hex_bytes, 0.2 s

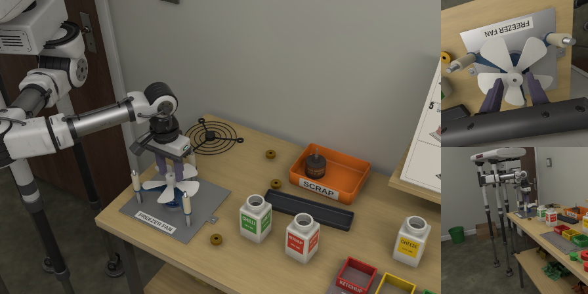R -166 892 965, 0 100 0, -84 0 54, 41. Base. Camera 998, -3 64 76, 100 5 0

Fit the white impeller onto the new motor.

7538276948018037689AB800800800
